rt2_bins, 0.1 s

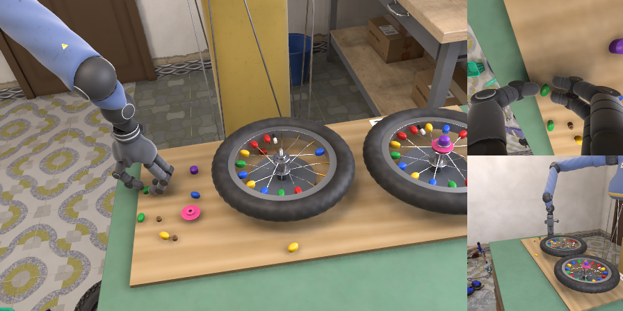R 557 -456 20, 0 0 -100, 40 91 0, 20, tips 0 -22 159, 15 21 160, -15 20 160. Camera 1359 -313 789, -74 9 -67, 22 97 -11

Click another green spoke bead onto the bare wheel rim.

0 128 128 128 128 128 128 239 128 129 128 128 128 128 128 128 128
